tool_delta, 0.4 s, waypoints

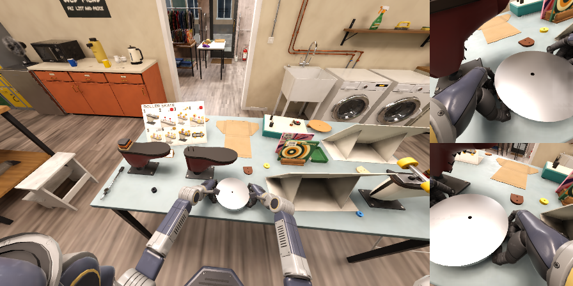R 168 732 355, -42 91 5, 13 0 99, 29, tips 16 17 107, 16 78 107, 6 43 74, -10 40 66, -21 39 59. L 12 732 374, 42 91 -5, -13 0 -99, 29, tips 16 -17 107, 16 -78 108, 7 -44 75, -10 -41 66, -21 -39 59. Base. Camera 737, 0 69 73, 100 0 0

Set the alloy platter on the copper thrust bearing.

R513499482500500500499t500500500i500500500m500500499r500500500l500500499 L513500482500500500499t500501499i500501499m500500500r500500500l499500499 B500500500
